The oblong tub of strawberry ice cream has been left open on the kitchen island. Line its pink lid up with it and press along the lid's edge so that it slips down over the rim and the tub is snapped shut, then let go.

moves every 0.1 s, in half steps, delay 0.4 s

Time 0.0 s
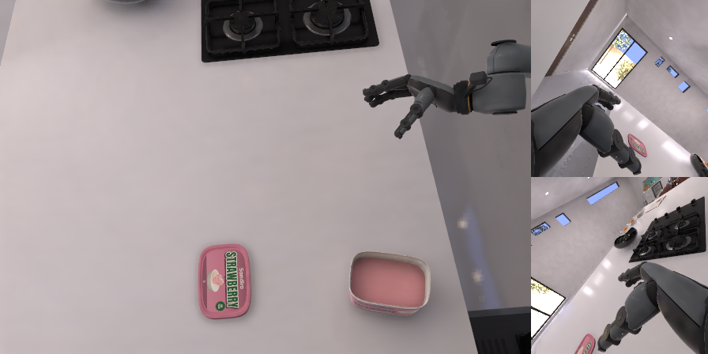C561 R548719407414532459462515591096t517487622i529606624m506607625r482607621e673737435 L557721257448519583585504553096t517513622i529394624m506393625r482393621e676763224

hold
Rt500499499i500502499
Rt500492497i501509496m500505498r500502499
Rt500484492i502516491m500514492r499510495
Rt500480488i503523484m500518487r499513491
Rt500484488i502516488m500517487r498520485
Ri501509490m500511490r498514489
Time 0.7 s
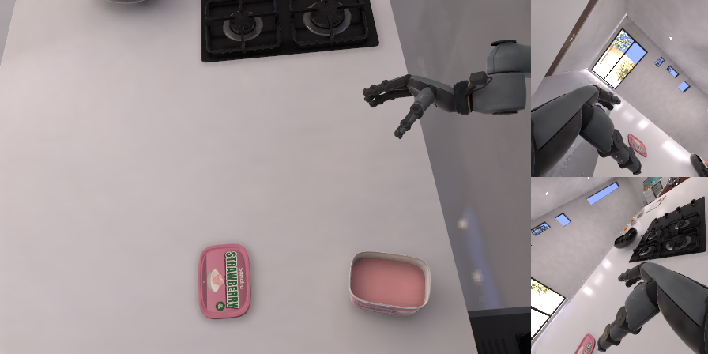C561 R548719407414532459462515591096t517485621i529607623m506608624r482607621e673737435 L557721257448519583585504553096t517513622i529394624m506393625r482393621e676763224

R500500500t500496496m500506495r499509493
Rr500503497
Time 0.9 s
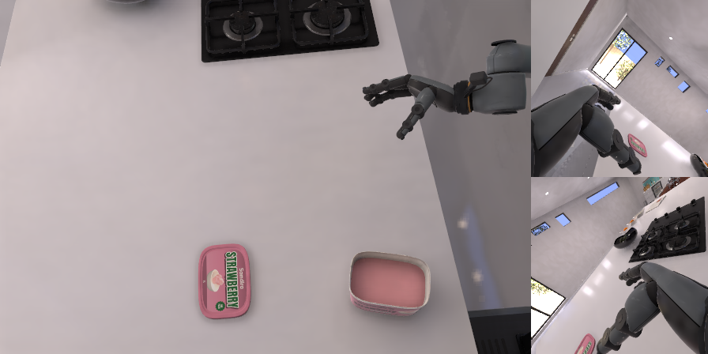C561 R548719408414532459462515591096t517475617i530616619m506616620r481613618e673737435 L557721257448519583585504553096t517513622i529394624m506393625r482393621e676763224

Rr500502498
hold
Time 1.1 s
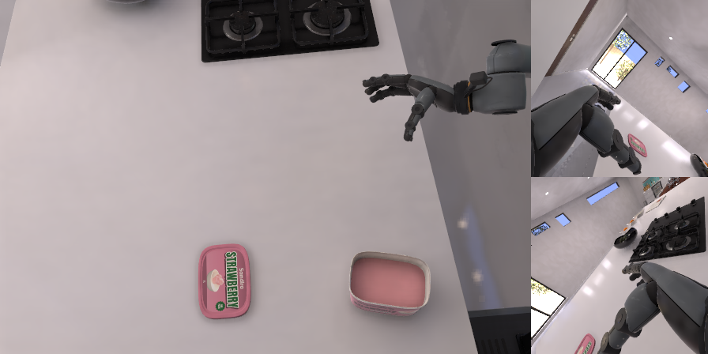C561 R548719408414532459462515591096t517465609i531627610m506627611r480625609e673737435 L557721257448519583585504553096t517513622i529394624m506393625r482393621e676763224

R499500496496498501500
R496498487489496503500
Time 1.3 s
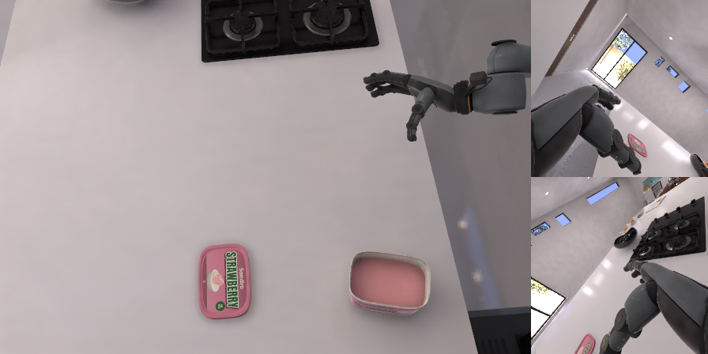C561 R548719408414532459462515591096t517463607i532630606m506631608r480630605e673737435 L557721257448519583585504553096t517513622i529394624m506393625r482393621e676763224

R493496479480492503500
R490492473473488504500
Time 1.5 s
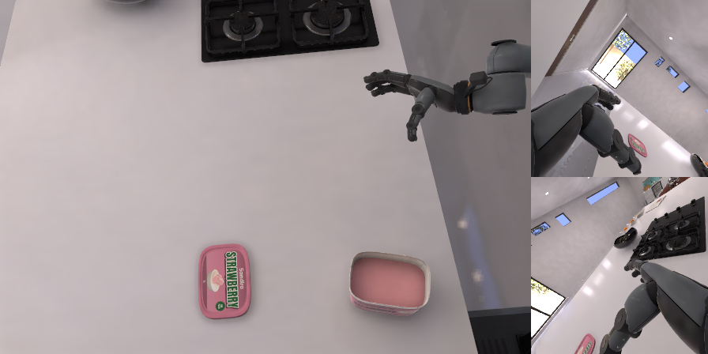C561 R548719407415531459461515591096t517464607i532630606m506631608r479631604e673737435 L557721257448519583585504553096t517513622i529394624m506393625r482393621e677763224

R488486467463486505500e487512498
R488482462456484507500e484514498
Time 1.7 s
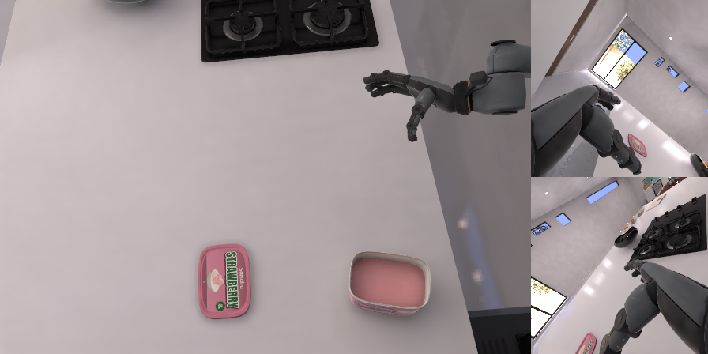C561 R547719405415528455459520589096t517464607i532630606m506631608r479631604e673738435 L557721257448519583585504553096t517513622i529394624m506393625r482393621e677763224

R488474459449484508500e482520496
R488464459441482508500e477524494
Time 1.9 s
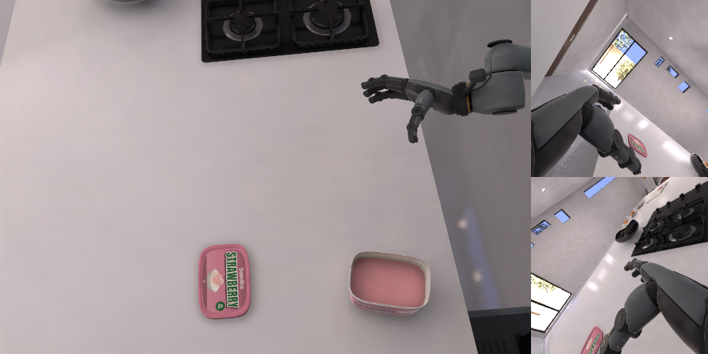C561 R546718402417521448455529584096t517464607i532630606m506631608r479631604e672740434 L557721257448519583585504553096t517513622i529394624m506393625r482393621e677763224

R485454462432480511500e473524493
R485446467425478512500e472526491
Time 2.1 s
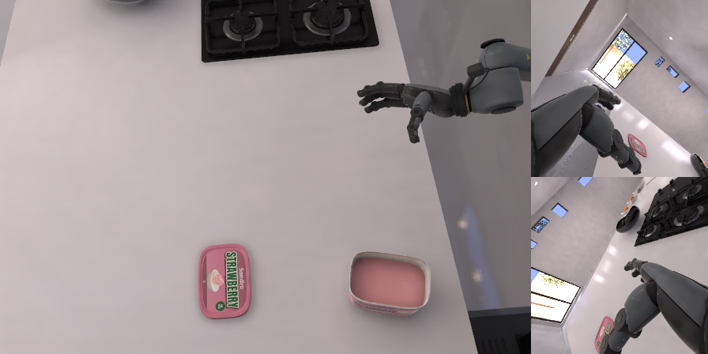C561 R545716399419512442450538578096t517464607i532630606m506631608r479631604e670741434 L557721257448519583585504553096t517513622i529394624m506393625r482393621e677763224

R485436479418478511500e468528490
R483430491411478509500e462530487
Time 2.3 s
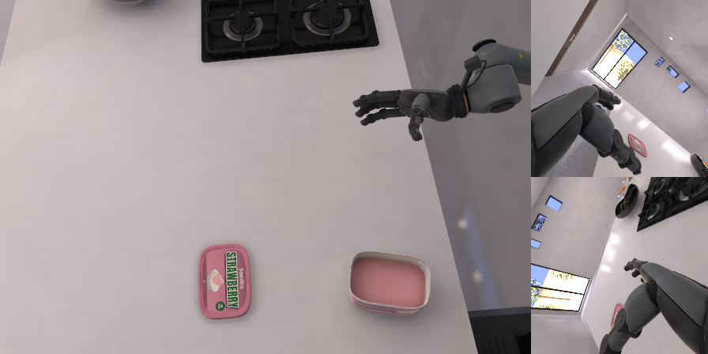C561 R543710393424491435442556560096t517464607i532630606m506631608r479631604e667743434 L557721257448519583585504553096t517513622i529394624m506393625r482393621e677763224

R479428507405478506500e459530487
R474430525400480503500e456530484
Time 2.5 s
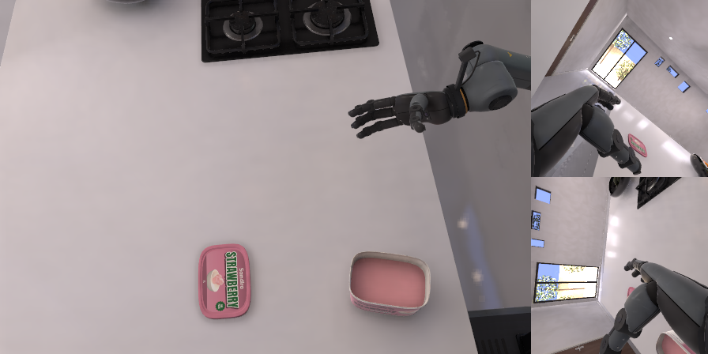C561 R542705390429474434437565543096t517464607i532630606m506631608r479631604e664746433 L557721257448519583585504553096t517513622i529394624m506393625r482393621e676764224

R466440545394482501500e453530481
R456454560390482496500e449528480
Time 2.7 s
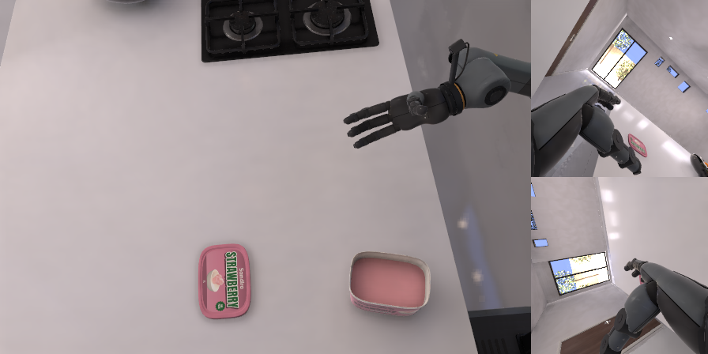C561 R540696389436451441432572514096t517464607i532630606m506631608r479631604e660749432 L557721257448519583585504553096t517513622i529394624m506393625r482393621e676764223

R443474573387482491500e445526478
R429498579386482486500e444524477
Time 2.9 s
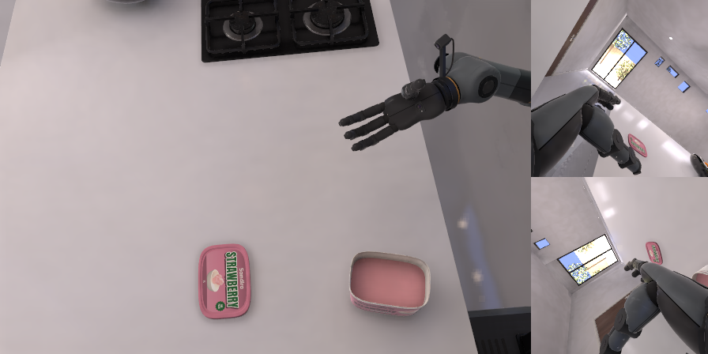C561 R537686394441427465432568473096t517464607i532630606m506631608r479631604e655752430 L557721257448520583585504553096t517513622i529394624m506393625r482393621e676763224

R416526577384482479500e442520475
R403556567386484472500e441516474
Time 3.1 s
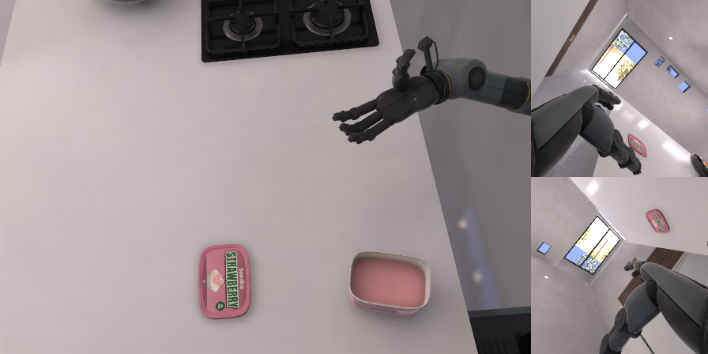C561 R531681402441419494436551443096t517464607i532630606m506631608r479631604e649755428 L557721257448519583585504553096t517513622i529394624m506393625r482393621e677763224

R395582550387484468500e441514474
R391606526390482462500e441510474
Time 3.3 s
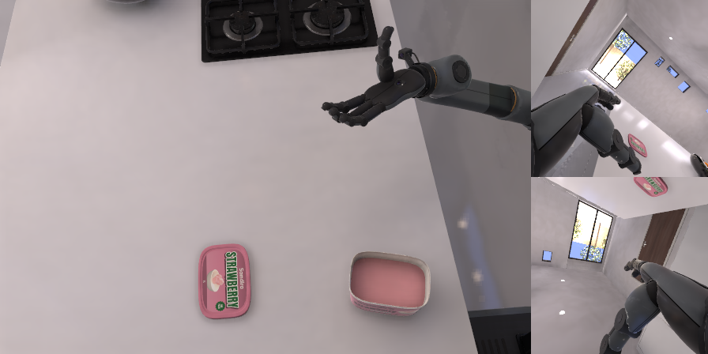C561 R525682409438423516441531425096t517464607i532630606m506631608r479631604e643757426 L557721257448519583585504553096t517513622i529394624m506393625r482393621e677763224

R391626498394480455500e442506475
R397636467399480451500e444500474
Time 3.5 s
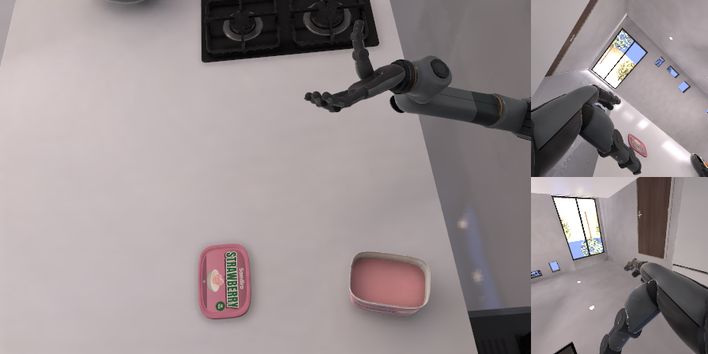C561 R515688418430442541448502414096t517464607i532630606m506631608r479631604e636759423 L557721257448520583585504553096t517513622i529394624m506393625r482393621e677763224

R410636440403480447500e444496474
R424630417406478447500
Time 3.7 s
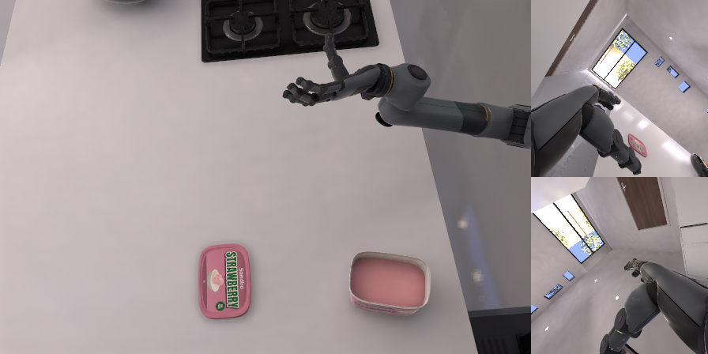C561 R502700422420472554453472416096t517464607i532630606m506631608r479631604e629761420 L557721257448519583585504553096t517513622i529394624m506393625r482393621e677763224

R439620401408478447500
R454602391413480448500
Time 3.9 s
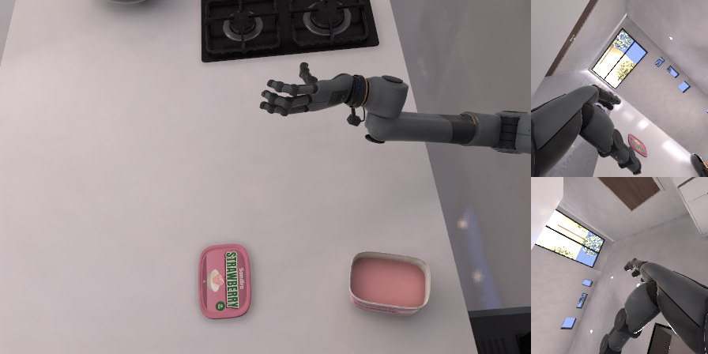C561 R490716418414508551452450428096t517464607i532630606m506631608r479631604e623761417 L557721257448520583585504553096t517513622i529394624m506393625r482393621e677763224

R470584384414480450500e455488480
R481566384417482450500e459484484
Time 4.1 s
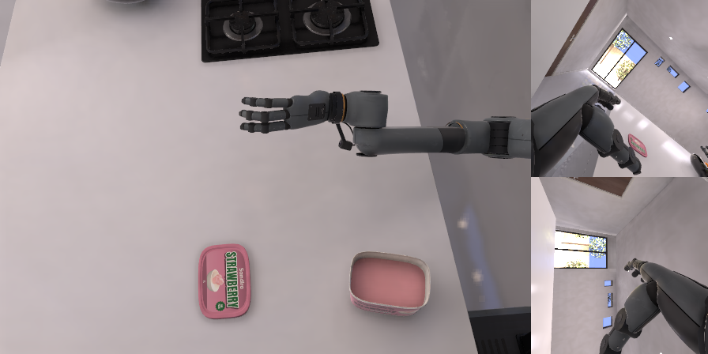C561 R482732409415540535447436444096t517464607i532630606m506631608r479631604e617761414 L557721257448520583585504553096t517513622i529394624m506393625r482393621e677763224

R490548390424486451500e462484484
R497534394430488454500e463484483
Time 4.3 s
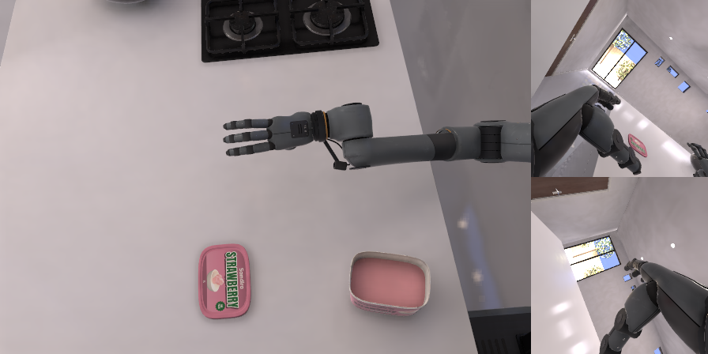C561 R476747393427568505435432467096t517464607i532630606m506631608r479631604e611760411 L557721257448519583585504553096t517513622i529394624m506393625r482393621e677763224

R502522402437490456500e468484484
R505510414442492459500e472484486
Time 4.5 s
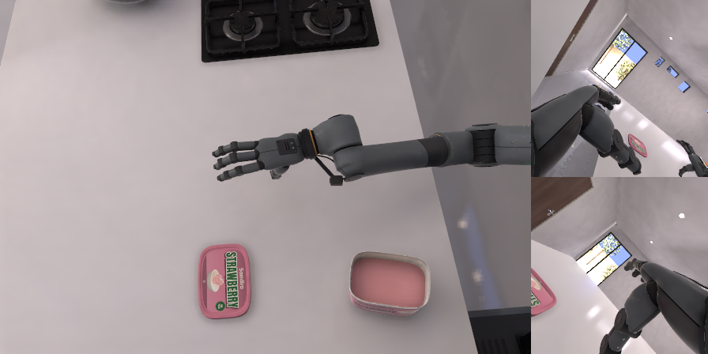C561 R475752382437576485427435479096t517464607i532630606m506631608r479631604e607758409 L557721257448519583585504553096t517513622i529394624m506393625r482393621e677764224

R508504425449494463500e476488487
R508502436459494467500e479488487
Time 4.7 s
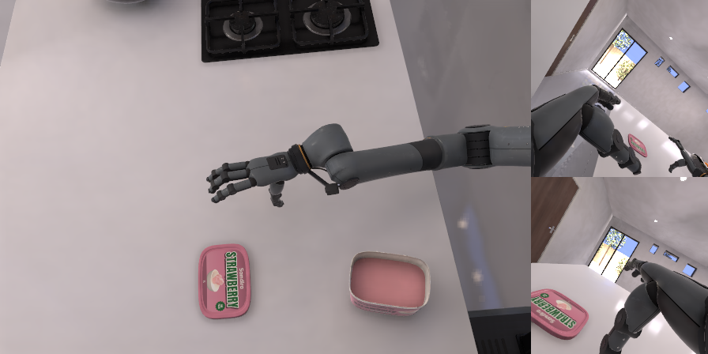C561 R475757367456578456415448494096t517464607i532630606m506631608r479631604e603757407 L557721257448520583585504553096t517513622i529394624m506393625r482393621e676764224

R508498445466494471500e482490490
R507496456472496477500e485492493
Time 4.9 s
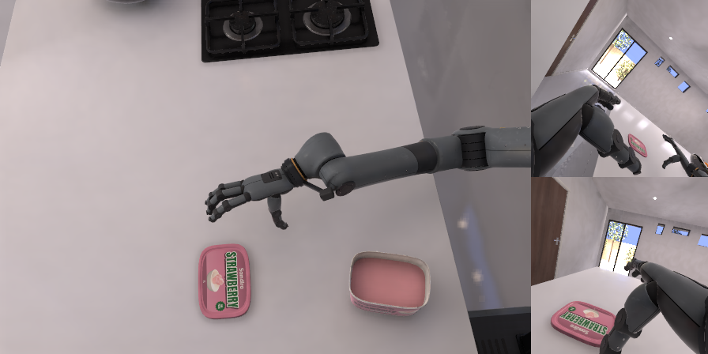C561 R476758357469573439408461501096t517464607i532630606m506631608r479631604e600755405 L557721257448519583585504553096t517513622i529394624m506393625r482393621e677763224

R506498469479498481500e489494494
R504496479487498487500e493494496
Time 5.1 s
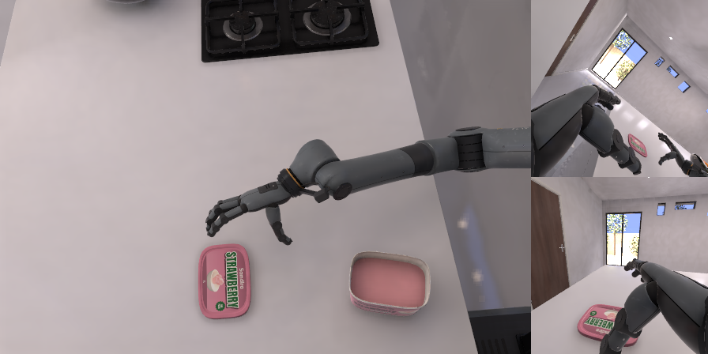C561 R477758350479566428404473504096t517464607i532630606m506631608r479631604e597754404 L557721257448519583585504553096t517513622i529394624m506393625r482393621e677763224

R503498489493498493500
hold
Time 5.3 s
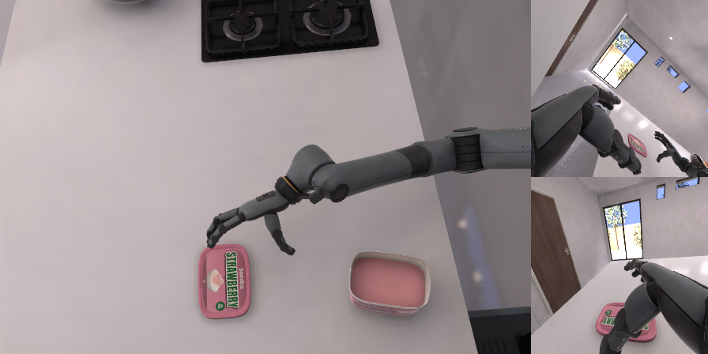C561 R478757345485560422402482505096t517464607i532630606m506631608r479631604e596753403 L557721257448519583585504553096t517513622i529394624m506393625r482393621e676764224

hold
hold
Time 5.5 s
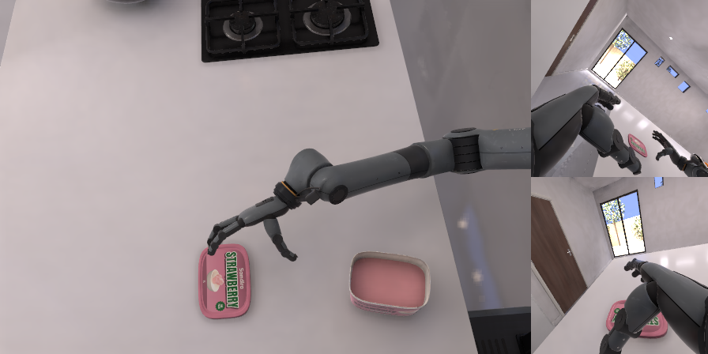C561 R478757343488558419401486505096t517464607i532630606m506631608r479631604e595752402 L557721257448519583585504553096t517513622i529394624m506393625r482393621e677763224

hold
R499516501r500498502
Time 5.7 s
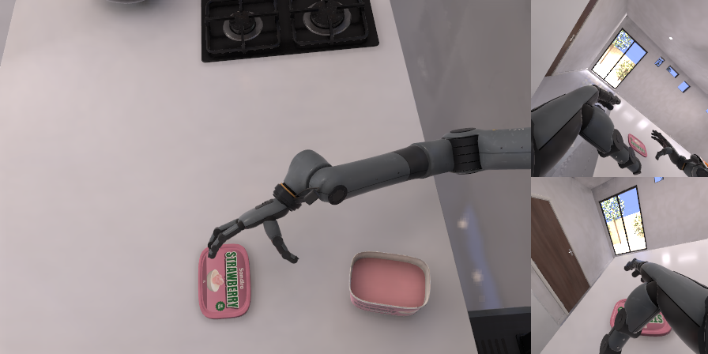C561 R478757343488557419401487505096t517464607i532630606m506631608r479631604e595752402 L557721257448519583585504553096t517513622i529394624m506393625r482393621e677763224

R499534501t500504503i500497502m500498501r501494505
R500552500t500501501i500498502m500498502r500498502
R501560501t500504502i499496504m500495504r501495504
R501552501t500504502i500496504m500496504
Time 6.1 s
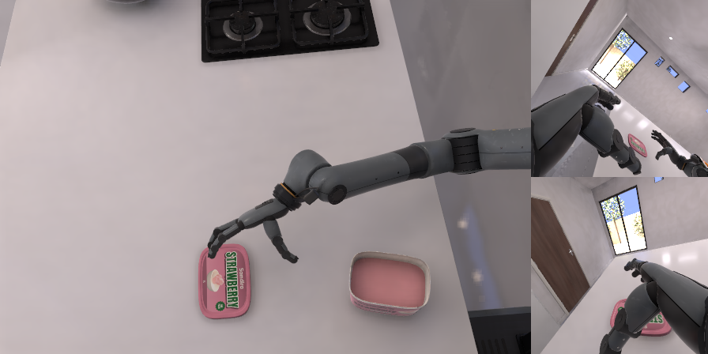C561 R478757343488557419401486505096t517464607i532630606m506631608r479631604e595752402 L557721257448519583585504553096t517513622i529394624m506393625r482393621e677763224

R500534500501502501500t500503503i499495504m500495504
R500516500t500504503i500497502m500499501r500499501
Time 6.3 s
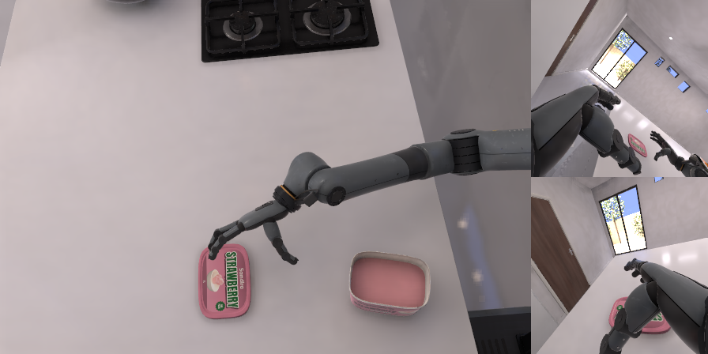C561 R478763343488557419401486505096t517465608i532628608m506629609r480627607e595754401 L557721257448519583585504553096t517513622i529394624m506393625r482393621e677763224

Rt500513508i500492504m500496502
Rt500501502i500499500m500501500
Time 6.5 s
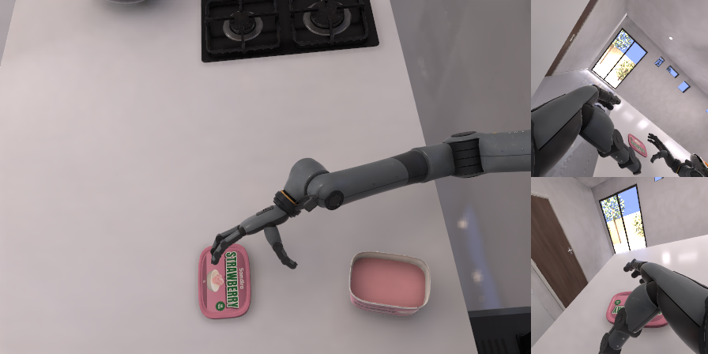C561 R478768343488557419401487505096t517466609i531626609m506627611r480626608e596755400 L557721257448519583585504553096t517513622i529394624m506393625r482393621e677763224

Rt500506503i500497502m500498501
Rt500494497i500503499m500500501
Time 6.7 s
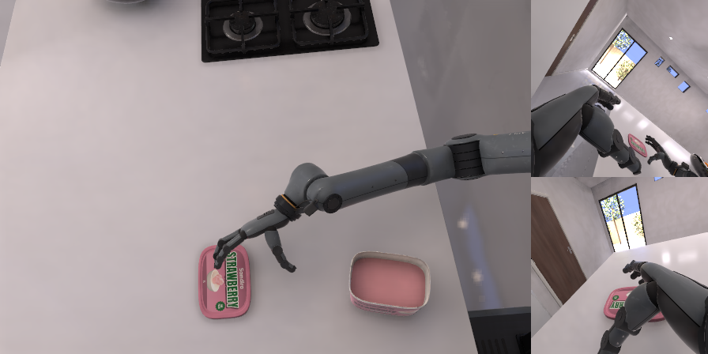C561 R478771343487557419401486505096t517469611i531623612m506625613r480624610e597756400 L557721257448519583585504553096t517513622i529394624m506393625r482393621e677763224

R504504499
R507508499
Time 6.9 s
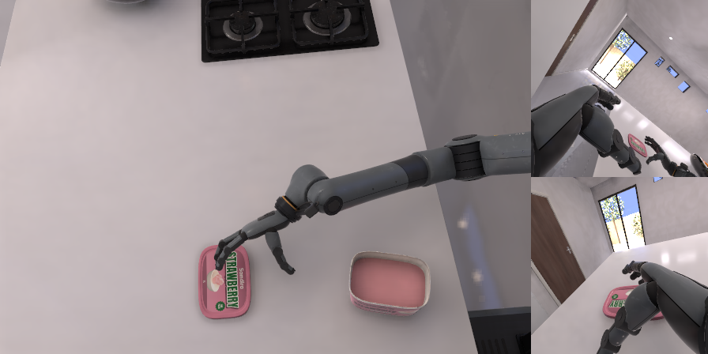C561 R478771343487557419401486505096t517475615i531619614m506623613r480624610e597756400 L557721257448519583585504553096t517513622i529394624m506393625r482393621e677763224

R509508497499498499500
R507506499
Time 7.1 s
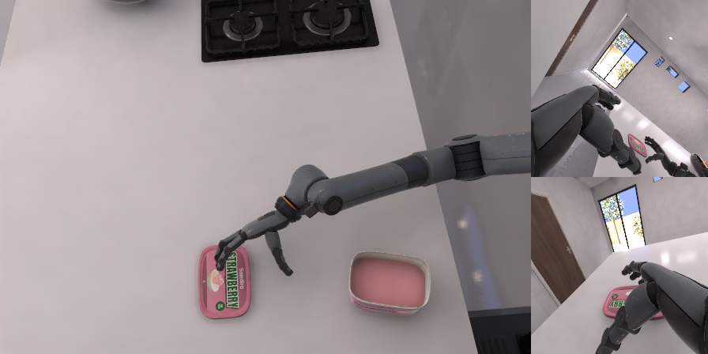C561 R478772343487557419401486505096t517475615i531620614m506623614r480624610e597756400 L557721257448519583585504553096t517513622i529394624m506393625r482393621e677763224

R507508499
R507510499m500500499
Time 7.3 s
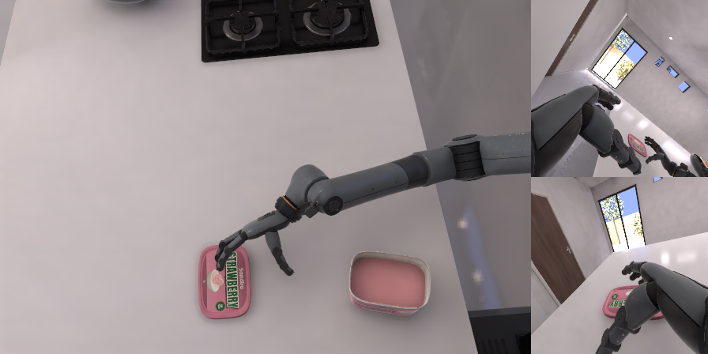C561 R479772343487558419401486505096t517471613i531622613m506623614r480624610e597756400 L557721257448519583585504553096t517513622i529394624m506393625r482393621e677763224

R506510497
R504510499
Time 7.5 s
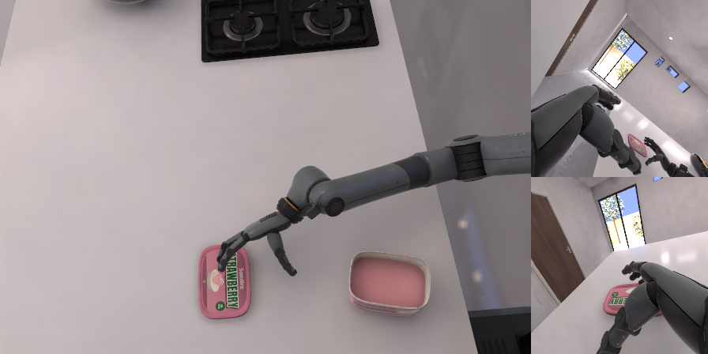C561 R480773343488557419401486505096t517470613i531622613m506623615r480624610e598757400 L557721257448519583585504553096t517513622i529394624m506393625r482393621e677763224

R503510500
R500510500
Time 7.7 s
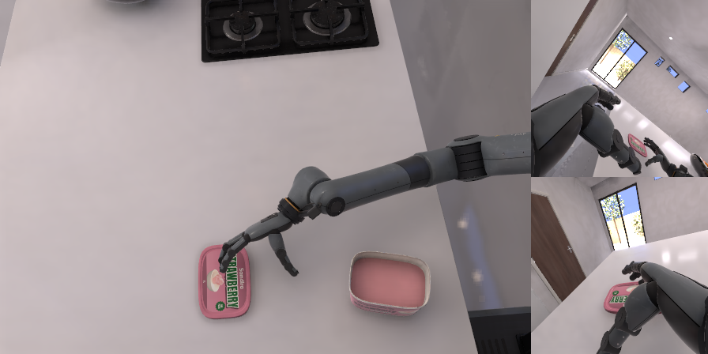C561 R480774342488557419401487505096t517470613i531622613m506623615r480624610e599757400 L557721257448519583585504553096t517513622i529394624m506393625r482393621e677763224

R500512500
R500512500
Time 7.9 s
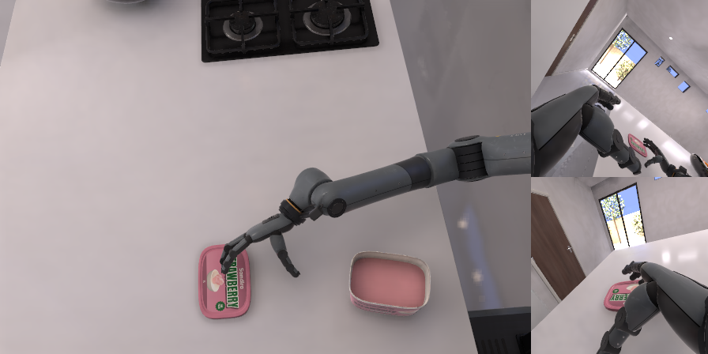C561 R481775342488557419401486505096t517470613i531622613m506623614r480624610e599758400 L557721257448519583585504553096t517513622i529394624m506393625r482393621e677763224

R501512501
R500510500
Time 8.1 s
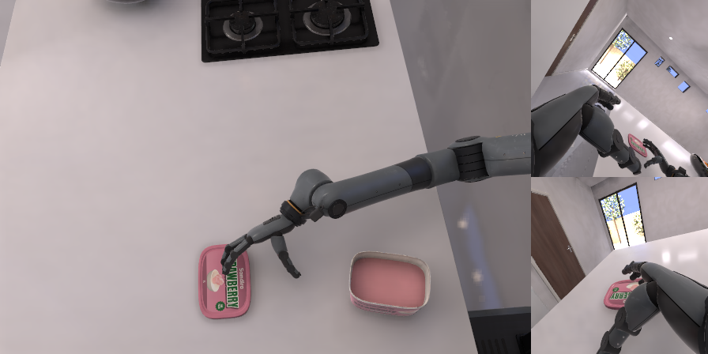C561 R481776342488557419401486505096t517470613i531622613m506623614r480624610e599758400 L557721257448519583585504553096t517513622i529394624m506393625r482393621e677763224

R500510500
R500510500
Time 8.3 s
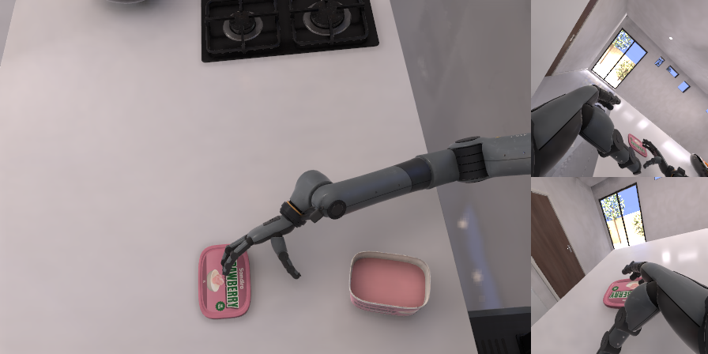C561 R481778342488557419401486505096t517470613i531622613m506623614r480624610e599758399 L557721257448519583585504553096t517513622i529394624m506393625r482393621e677763224

R500512500
R500512500
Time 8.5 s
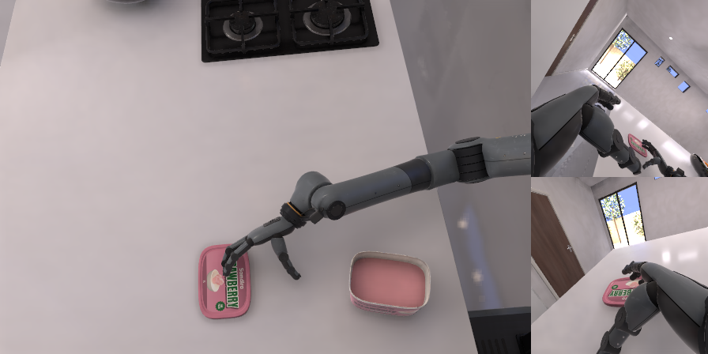C561 R481779342488557419401487505096t517470613i531622613m506623614r480624610e599758399 L557721257448519583585504553096t517513622i529394624m506393625r482393621e677763224

R500510500
R501512501
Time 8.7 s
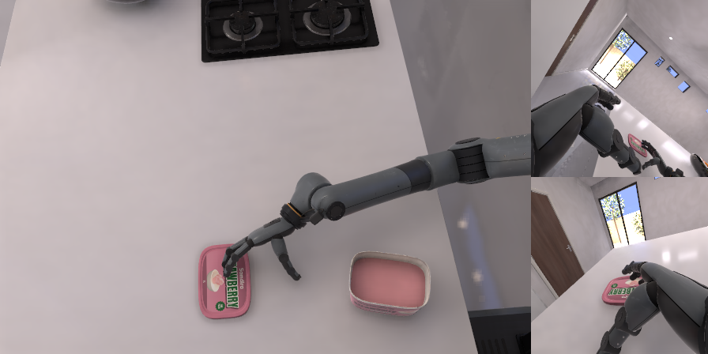C561 R481780342488557419401486505096t517470613i531622613m506623614r480624610e599758399 L557721257448519583585504553096t517513622i529394624m506393625r482393621e677763224

R500500500500500500500r500499501
R499500501500500497500
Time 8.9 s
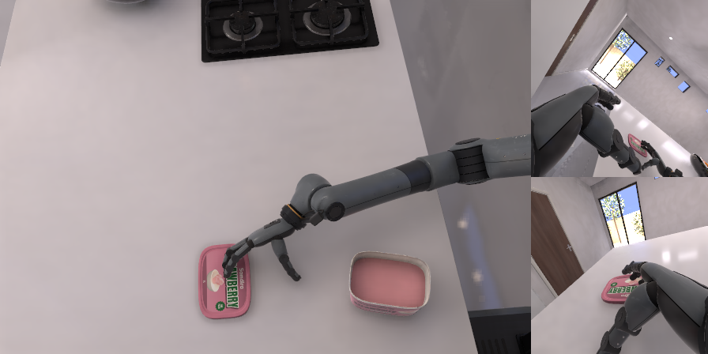C561 R481781342488557419401486505096t517470613i531622613m506623614r480624610e599758399 L557721257448519583585504553096t517513622i529394624m506393625r482393621e677763224

hold
hold
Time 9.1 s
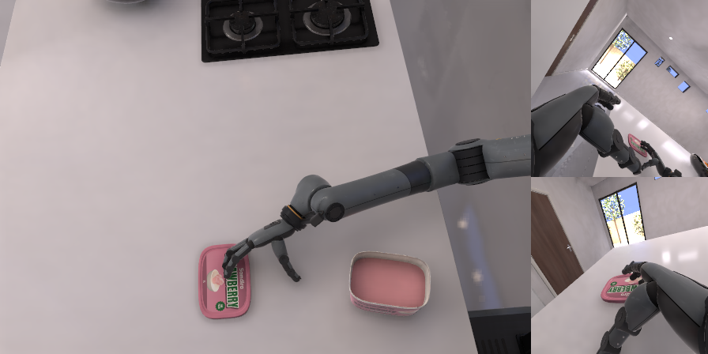C561 R481782342488557419401485505096t517470613i531622613m506623614r480624610e599759399 L558721257448519583585504553096t517513622i529394624m506393625r482393621e677763224

hold
hold
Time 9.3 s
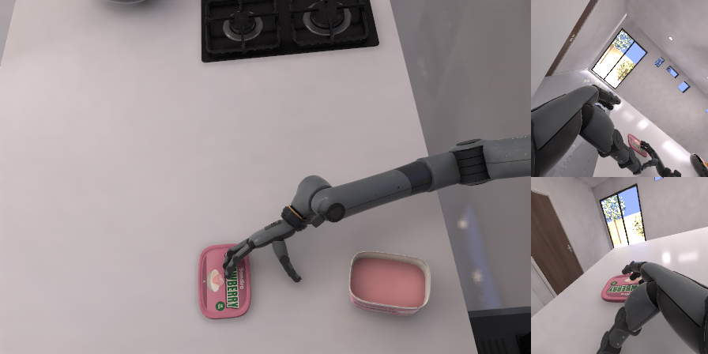C561 R481782342488557419401485505096t517470613i531622613m506623614r480624610e600759399 L557721257448519583585504553096t517513622i529394624m506393625r482393621e677763224

hold
R500504500
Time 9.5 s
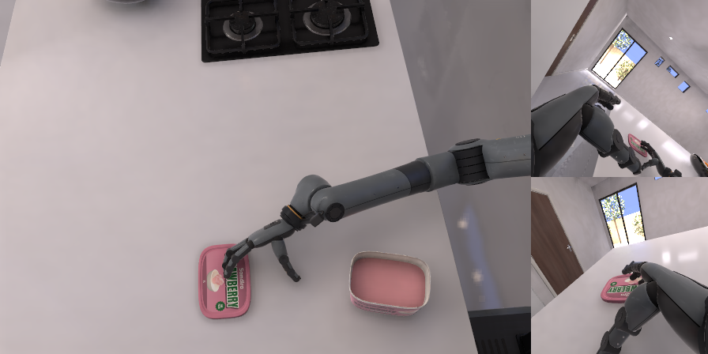C561 R481781342488557419401486505096t517470613i531622613m506623614r480623611e599759399 L557721257448519583585504553096t517513622i529394624m506393625r482393621e677763224

R501508501
R507510510
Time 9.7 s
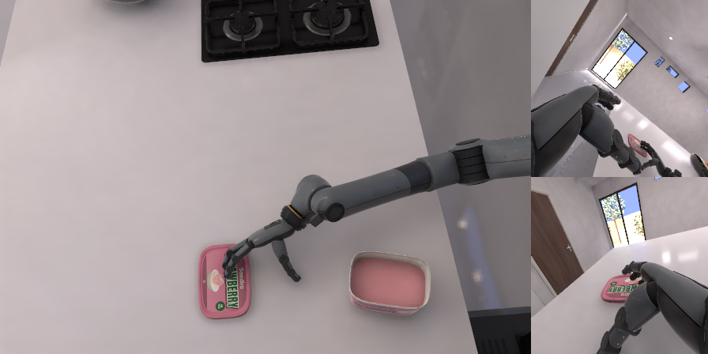C561 R481782342488557419401486504096t517470613i531622613m506623614r480623610e599758399 L557721257448519583585504553096t517513622i529394624m506393625r482393621e677763224

R515508521
R527506533
R534506540r500497501
R532506538
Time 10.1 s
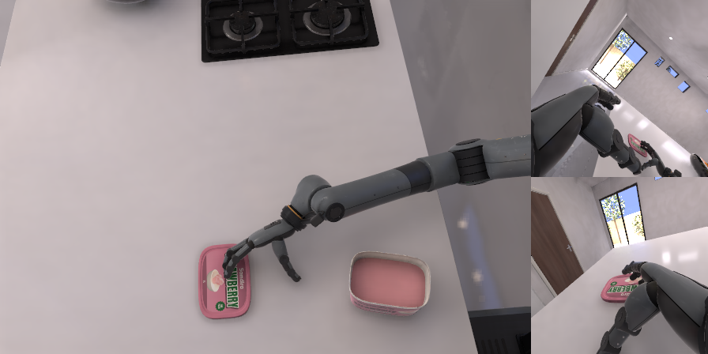C561 R481782342488557419401485504096t517470613i531622613m506623614r480624610e600759399 L557721257448519583585504553096t517513622i529394624m506393625r482393621e677763224

R525506531
R515506519r500497502
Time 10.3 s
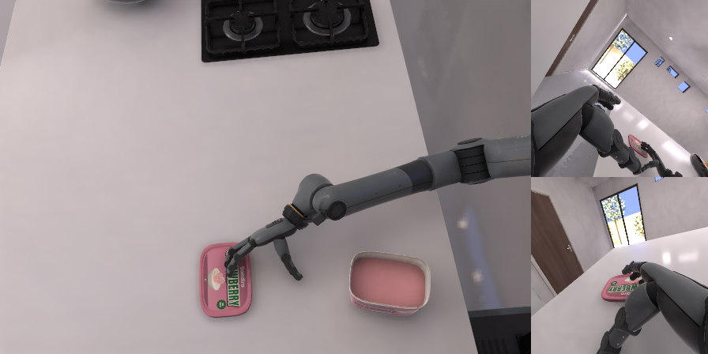C561 R483782345488557419401485504096t517470613i531622613m506623614r480625610e603760402 L557721257448519583585504553096t517513622i529394624m506393625r482393621e677763224

Rr500497502
Rr500496502
